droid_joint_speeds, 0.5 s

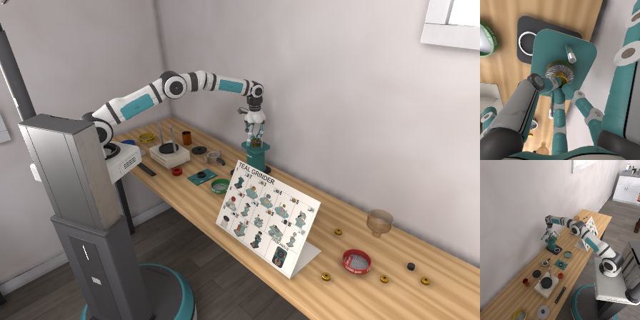R joints 39 64 45 0 70 31, 631 -459 210, 1 0 -100, 35 -94 1, 6, tips 0 -11 146, 113 -37 129, 7 9 147, -7 9 147, -113 -36 129. Torso joints 773. Base. Camera -812 -1011 983, 79 35 -51, 39 -92 -4

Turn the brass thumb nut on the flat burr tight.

[0.00, -0.03, 0.01, -0.01, 0.02, -0.28, 0.96, 0.000, 0.000, 0.000, 0.000, 0.000, 0.000, 0.000, 0.000, 0.000, 0.000, 0.000, 0.000, 0.000, 0.000, 0.000, 0.000, 0.000, 0.000, 0.000]
